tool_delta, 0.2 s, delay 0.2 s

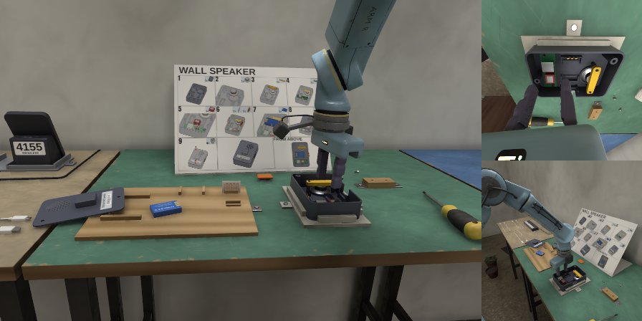R 167 210 573, -1 100 1, -32 -1 95, 39. Base. Camera 1091, 1 31 95, 100 -3 0

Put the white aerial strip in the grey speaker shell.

R586557500501499424513 B500500500
